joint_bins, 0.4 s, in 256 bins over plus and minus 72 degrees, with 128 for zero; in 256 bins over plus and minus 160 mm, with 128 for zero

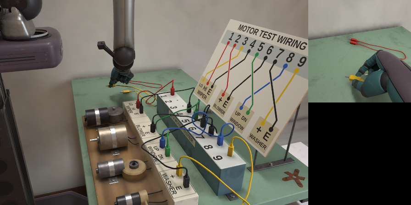R joints 5 62 2 120 -85 -45 42, 342 150 59, -39 33 -86, 65 76 0, 0, tips 17 37 124, 16 58 125, 7 45 63, -10 42 56, -22 42 51. Torso joints 800. Base. Camera 148 -930 489, 30 85 -43, 94 -33 0

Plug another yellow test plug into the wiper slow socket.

125 106 124 142 133 137 105 0 129 131 127 128 126 126 128 128 128 128 129 127 128 128 128 128 128 128 128
